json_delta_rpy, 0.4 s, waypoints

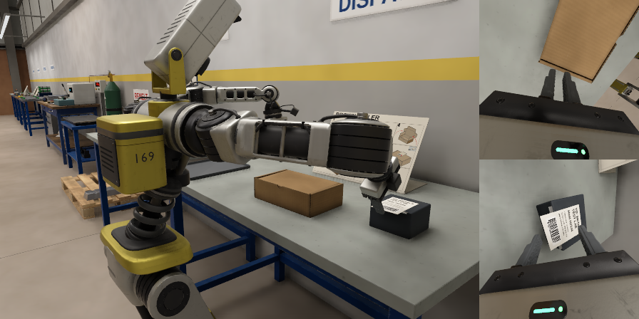R 484 -344 110, 66 17 -74, 74 3 67, 70. L 524 121 161, 4 -17 -98, -97 -22 0, 15. Base. Camera -353 -831 431, 58 78 -23, 80 -60 -2

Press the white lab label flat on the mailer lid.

{"right": {"position": {"x": 11.0, "y": 2.6, "z": -12.2}, "rotation": {"roll": 0.1, "pitch": -0.1, "yaw": -0.1}}, "left": {"position": {"x": -0.4, "y": 0.2, "z": 0.3}, "rotation": {"roll": 0.1, "pitch": 0.0, "yaw": 0.2}}, "base": {"forward": 0.1, "left": 0.0, "turn_left": 0.0}}
